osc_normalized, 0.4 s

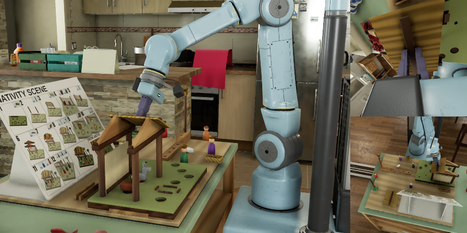R 413 224 215, 20 41 -89, 0 -91 -42, 13. Base. Camera 1 1237 446, 29 -93 -21, -95 -30 0

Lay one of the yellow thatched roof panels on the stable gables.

[0.000, 0.001, -0.001, 0.004, -0.001, 0.000, 0.36, 0.000, 0.000, 0.000]
